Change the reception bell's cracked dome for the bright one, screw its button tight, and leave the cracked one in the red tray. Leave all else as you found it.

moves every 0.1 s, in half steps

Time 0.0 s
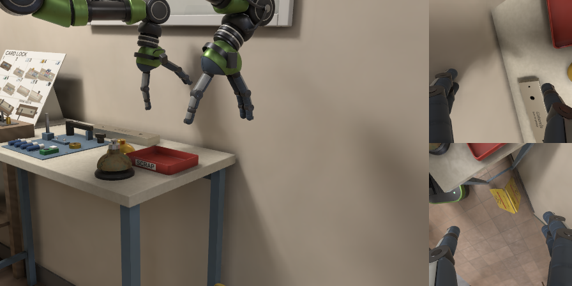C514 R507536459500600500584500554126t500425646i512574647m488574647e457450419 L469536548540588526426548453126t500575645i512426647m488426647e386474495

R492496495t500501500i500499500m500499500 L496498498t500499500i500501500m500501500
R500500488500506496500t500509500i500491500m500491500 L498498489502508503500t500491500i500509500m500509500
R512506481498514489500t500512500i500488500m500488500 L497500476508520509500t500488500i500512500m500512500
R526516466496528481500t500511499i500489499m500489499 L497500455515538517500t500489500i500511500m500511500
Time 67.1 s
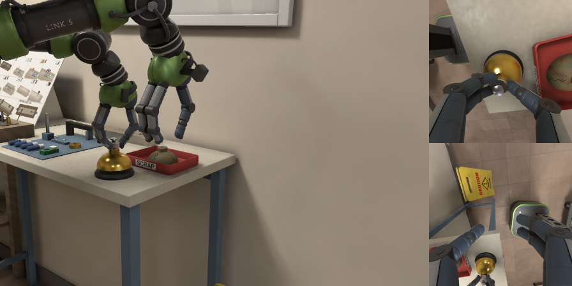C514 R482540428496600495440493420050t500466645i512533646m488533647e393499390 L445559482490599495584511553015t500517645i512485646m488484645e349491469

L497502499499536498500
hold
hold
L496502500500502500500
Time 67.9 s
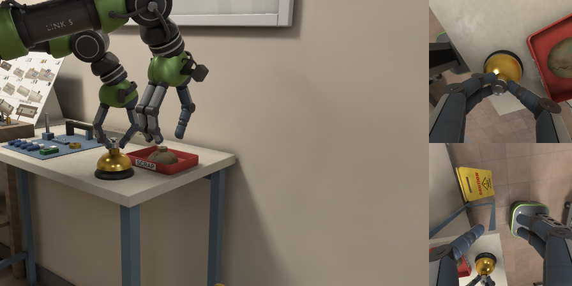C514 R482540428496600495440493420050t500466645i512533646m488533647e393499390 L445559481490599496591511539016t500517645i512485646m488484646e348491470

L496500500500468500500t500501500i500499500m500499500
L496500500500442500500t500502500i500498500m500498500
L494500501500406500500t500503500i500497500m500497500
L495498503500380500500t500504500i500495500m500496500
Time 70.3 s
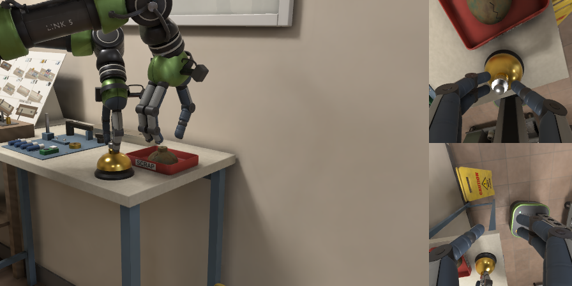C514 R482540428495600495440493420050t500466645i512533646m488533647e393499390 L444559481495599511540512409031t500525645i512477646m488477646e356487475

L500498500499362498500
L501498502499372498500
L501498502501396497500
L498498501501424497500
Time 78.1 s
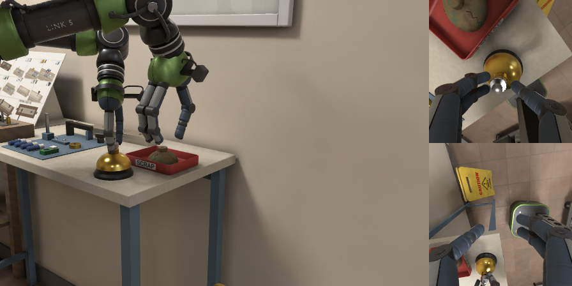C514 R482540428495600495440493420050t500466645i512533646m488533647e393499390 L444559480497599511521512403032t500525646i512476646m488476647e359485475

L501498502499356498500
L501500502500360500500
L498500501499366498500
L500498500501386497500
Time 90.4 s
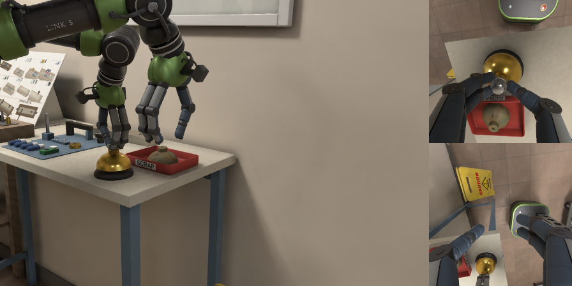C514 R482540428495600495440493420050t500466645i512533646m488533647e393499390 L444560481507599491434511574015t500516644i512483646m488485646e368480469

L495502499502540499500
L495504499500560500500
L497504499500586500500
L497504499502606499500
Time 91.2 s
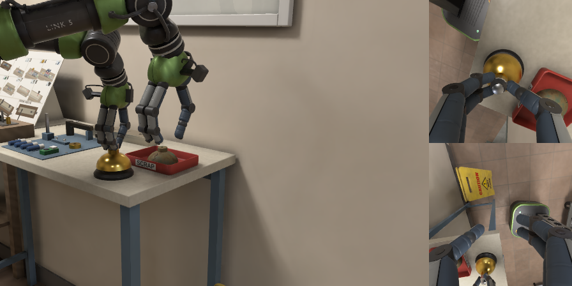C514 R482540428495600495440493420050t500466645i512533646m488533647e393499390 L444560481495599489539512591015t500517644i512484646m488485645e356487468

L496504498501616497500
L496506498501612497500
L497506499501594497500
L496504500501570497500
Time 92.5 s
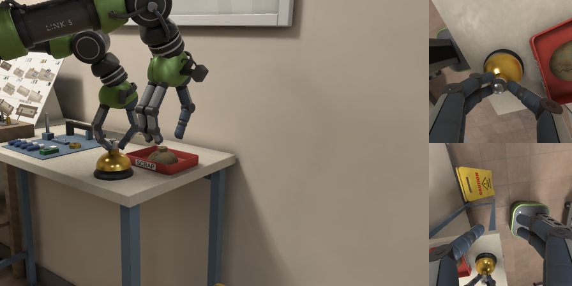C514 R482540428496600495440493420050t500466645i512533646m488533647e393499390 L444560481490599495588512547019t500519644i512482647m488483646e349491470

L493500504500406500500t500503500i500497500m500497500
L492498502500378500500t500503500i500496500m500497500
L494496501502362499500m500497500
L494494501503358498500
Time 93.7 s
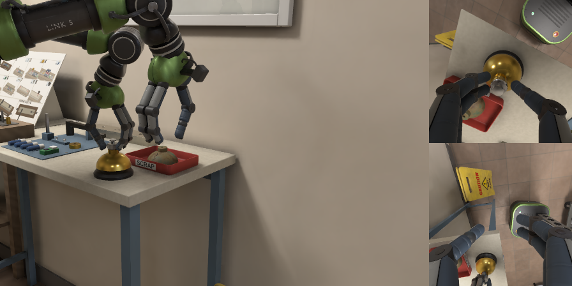C514 R482540428496600495440493420050t500466645i512533646m488533647e393499390 L443560481511599497404512524031t500525646i512476647m488476647e370477471

L496496498498358501500
L498498497498358501500
L498498497498358501500
L499498498498358501500
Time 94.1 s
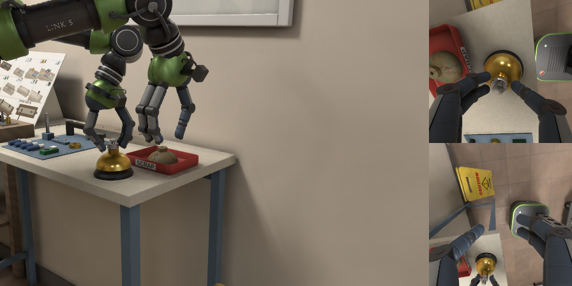C514 R482540428495600495440493420050t500466645i512533646m488533647e393499390 L443559480508599508428511432031t500525646i512476647m488476647e369478475

L499498498500358500500
L499498498500358500500
L499498498499362498500
L499498498497370499500
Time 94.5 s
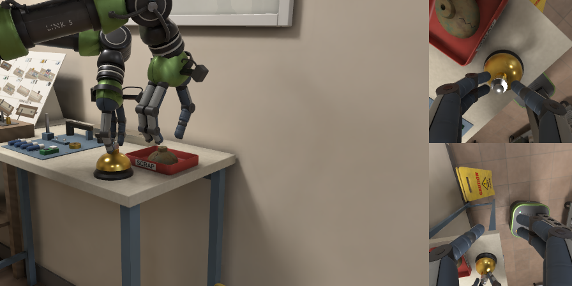C514 R482540428495600495440493420050t500466645i512533646m488533647e393499390 L444559480499599512505512401031t500525646i512476647m488476647e361484476

L499498498497396499500
L499498498499424498500
L498498501499456498500
hold
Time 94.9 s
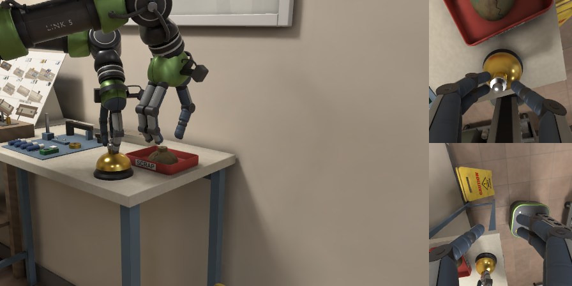C514 R482540428495600495440493420050t500466645i512533646m488533647e393499390 L444559480495599509548511413031t500525646i512476647m488476647e354488475

hold
hold
Lt500496500i500505500m500504500
L497498499503502501500t500495500i500506500m500505500
L497498499503506501500t500495500i500506500m500505500
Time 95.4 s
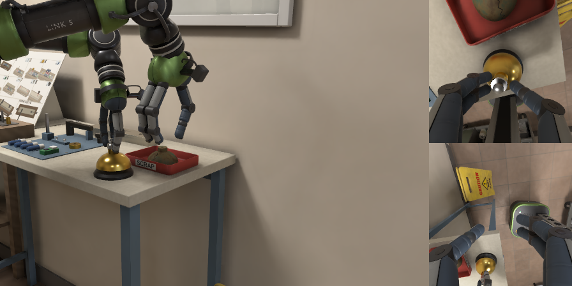C514 R482540428496600495440493420050t500466645i512533646m488533647e393499390 L444559480495599509548511413026t500522646i512480647m488479647e354488475

L497498499500508500500t500495500i500506500m500505500
L497498499500514500500t500495500i500501500m500505500
L496500500500530500500t500499500i500502499m500501500
L495504499500550500500t500488495i500511496m500509497
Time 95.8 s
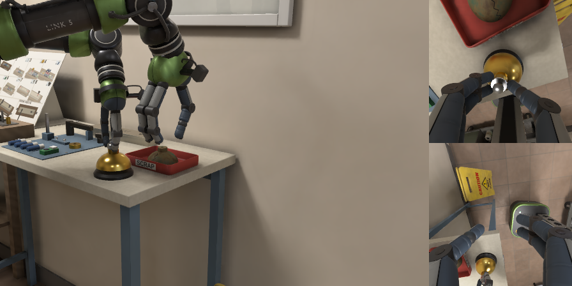C514 R482540428496600495440493420050t500466645i512533646m488533647e393499390 L444559480496599510540511409020t500519646i512481647m488482647e355487475

L496508500500576500500t500478489i500520492m500517493
L494510501500598500500t500477489i500520492m500518493
L494510501500612500500t500478489i500521491m500518492
L494508501500616500500t500474486i500525489m500522490
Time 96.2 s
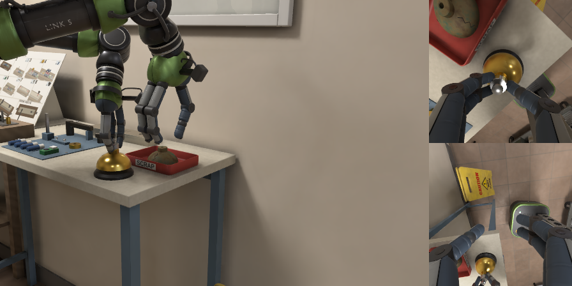C514 R482540428496600495440493420050t500466645i512533646m488533647e393499390 L443560480502599512486512402015t500516644i512483646m488484646e362483476

L494506501498616501500t500472484i500527488m500524489
L494506501499616503500
L495506503499616503500
L495504503501618502500
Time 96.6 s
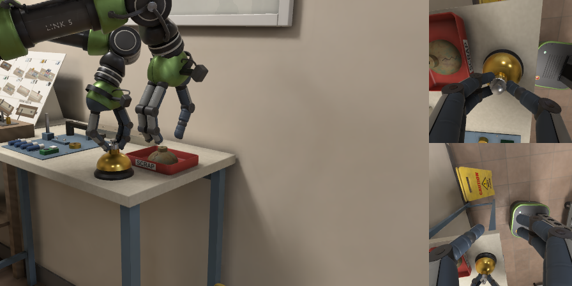C514 R482540428496600495440493420050t500466645i512533646m488533647e393499390 L443560481509599507425512435015t500515643i512483646m488484646e369478476

L494506501501618502500
L494506501501618502500
L496506500501616502500
L497506502501616502500
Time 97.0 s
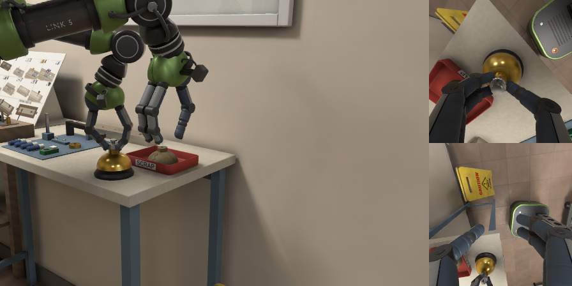C514 R482540428496600495440493420050t500466645i512533646m488533647e393499390 L443560481512599499401512501015t500515643i512483646m488484646e372476473

L497506502501616502500
L496506500501610502500
L496506500503602501500
L496506500502588499500
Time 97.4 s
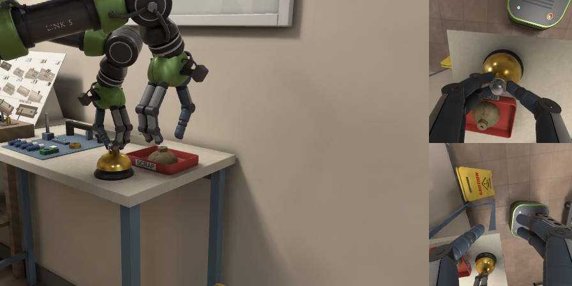C514 R482540428495600495440493420050t500466645i512533646m488533647e393499390 L443560482508599492423512563015t500515643i512483646m488484646e369479470

L496506500502578499500
L495508499500570500500
L495508499502566499500
L495508499502564499500
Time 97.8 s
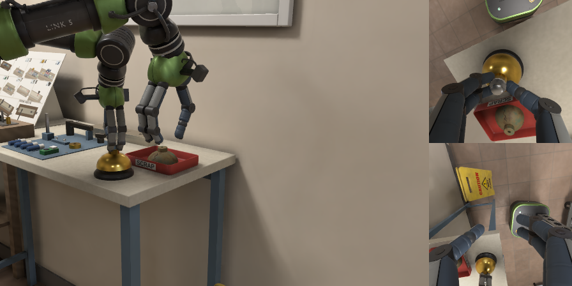C514 R482540428496600495440493420050t500466645i512533646m488533647e393499390 L444560482504599489459512590015t500515643i512483646m488484646e364482469

L495508499502562499500t500473486i500528487
L495508499501550502500
L495510499500536500500
L495510499500526500500
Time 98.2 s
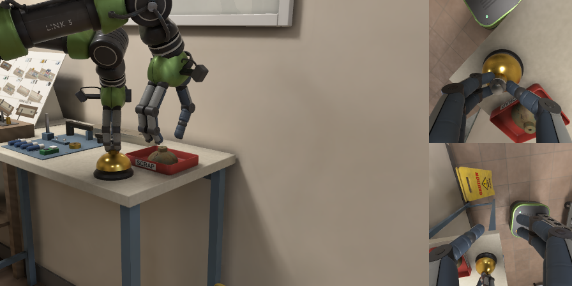C514 R482540428496600495440493420050t500466645i512533646m488533647e393499390 L444560482501599488489512599015t500515643i512483646m488484646e361484468

L495508499502524499500
L495508499502522499500
L495508499502522499500
L493510500500522500500
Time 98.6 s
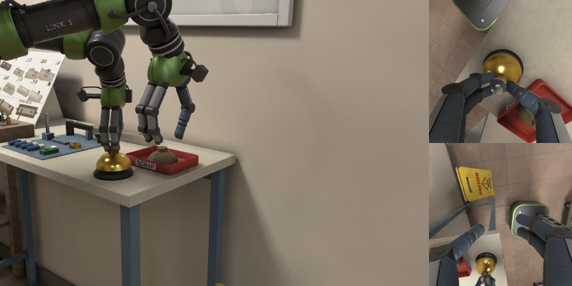C514 R482540428496600495440493420050t500466645i512533646m488533647e393499390 L444560482499599489503511599014t500515643i512483646m488484646e359486468

L494510501500522500500
L496508500500522500500
L495508499500520500500
L495510499500522500500
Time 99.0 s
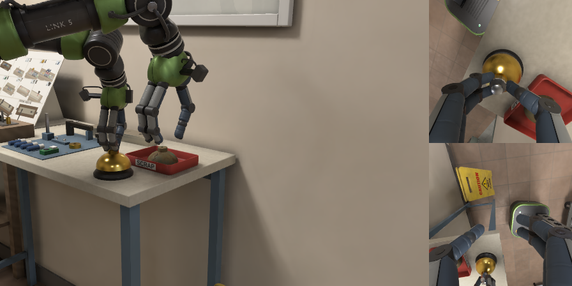C514 R482540428496600495440493420050t500466645i512533646m488533647e393499390 L444560481497599489517511598014t500515643i512483646m488484646e358486468

L496510500500524500500
L496508500499536498500
L495508499499550498500
L495508499502560499500
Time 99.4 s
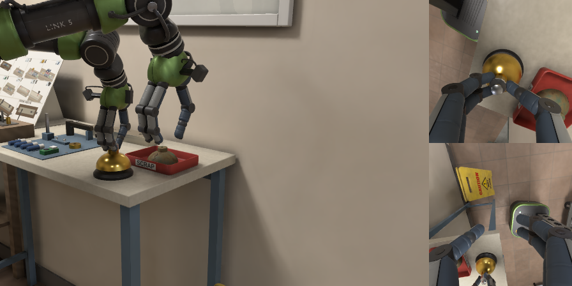C514 R482540428496600495440493420050t500466645i512533646m488533647e393499390 L444560481495599489537512592014t500515643i512483646m488485645e355488468

L498498501500498500500
hold
L498500501
hold
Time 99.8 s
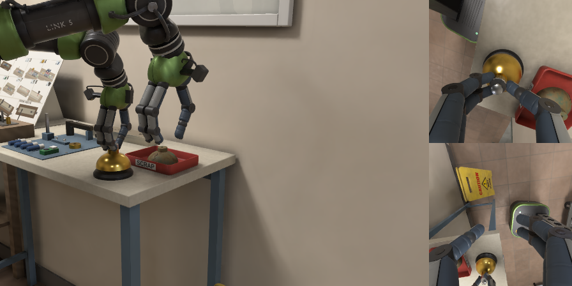C514 R482540428495600495440493420050t500466645i512533646m488533647e393499390 L444560482495599489536512592014t500515643i512483646m488484646e355488468

hold
L497498499499502498500t500476488i500526488m500521490
L497496499t500489496i500512496m500510497
L497482499500502500500t500501500i500500501m500499500
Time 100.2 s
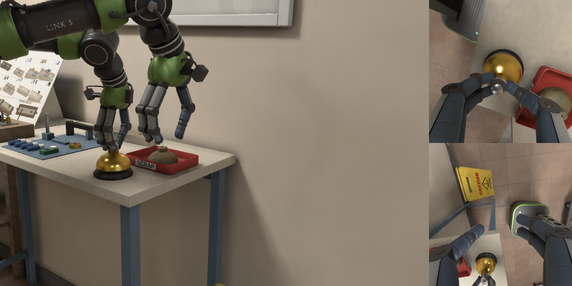C514 R482540428496600495440493420050t500466645i512533646m488533647e393499390 L444560481495599489537512592015t500515644i512483646m488485646e355488468

L497464499t500501500i500498500m500498500
L493440500t500502499i500497499m500497499
L484422500t500503499i500497499m500497499
L466416497t500511501i500490500m500489501
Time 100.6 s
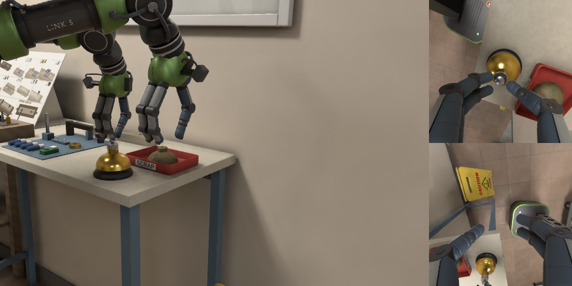C514 R482540428495600495440493420050t500466645i512533646m488533647e393499390 L443551481495599489537512592021t500519643i512480646m488481645e353489468

L455414494t500519502i500482500m500481501
L448422494t500517502i500485500
L450432494
L460450496
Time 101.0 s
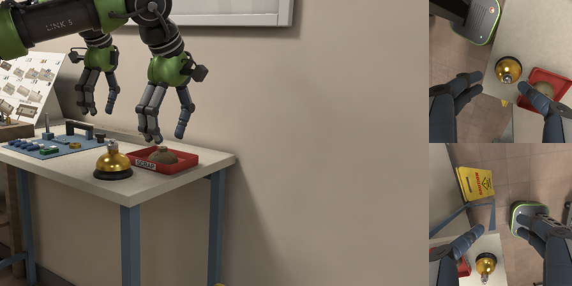C514 R482540428495600495440493420050t500466645i512533646m488533647e393499390 L435537481495599489537512592056t500537646i512464647m488464646e346492468

L470466497500500500500t500502500
L483480498
hold
hold
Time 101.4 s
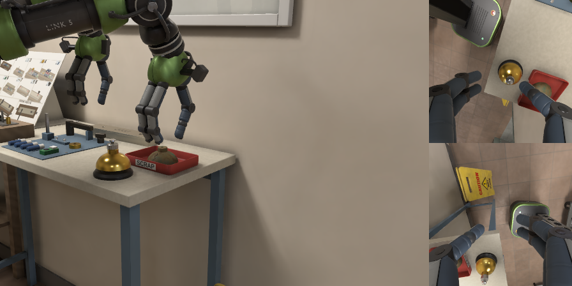C514 R482540428495600495440493420050t500466645i512533646m488533647e393499390 L432533480495599489537512592059t500539646i512463647m488463646e343493467

hold
hold
hold
hold
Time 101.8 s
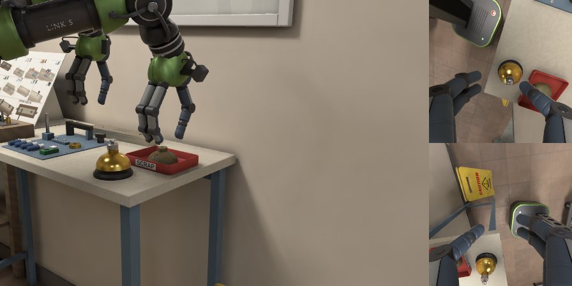C514 R482540428495600495440493420050t500466645i512533646m488533647e393499390 L432533480495599489537512592059t500539646i512462647m488463646e343493468

hold
hold
hold
hold
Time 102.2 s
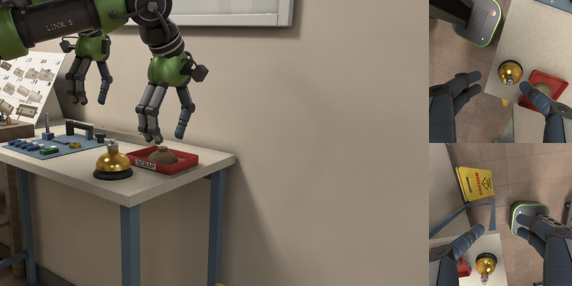C514 R482540428496600495440493420050t500466645i512533646m488533647e393499390 L432533480495599489537512592059t500539646i512462647m488463646e343493468

done
